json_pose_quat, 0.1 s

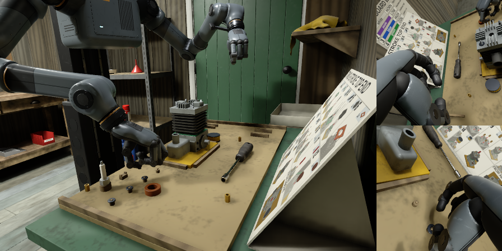R 462 -262 46, 0 0 -100, 84 55 0, 10, tips 17 27 108, 26 65 109, 6 43 74, -13 40 67. L 517 195 284, 0 0 -100, -55 84 0, 10, tips 18 -28 107, 26 -65 109, 6 -44 75, -13 -40 67. Base. Camera 848 -650 301, -53 81 -26, 84 54 -5
{"right": {"position": [0.462, -0.262, 0.046], "rotation": [0.002, -0.476, -0.880, -0.001], "gripper": 0.010, "thumb": [0.017, 0.027, 0.108], "index": [0.026, 0.065, 0.109], "middle": [0.006, 0.043, 0.074], "ring": [-0.013, 0.040, 0.067]}, "left": {"position": [0.517, 0.195, 0.284], "rotation": [0.000, 0.287, -0.958, 0.002], "gripper": 0.010, "thumb": [0.018, -0.028, 0.107], "index": [0.026, -0.065, 0.109], "middle": [0.006, -0.044, 0.075], "ring": [-0.013, -0.040, 0.067]}, "base": [0.000, 0.000, 0.000]}

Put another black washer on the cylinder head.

{"right": {"position": [0.461, -0.271, 0.038], "rotation": [0.000, -0.476, -0.879, 0.000]}, "left": {"ring": [-0.013, -0.040, 0.066]}}
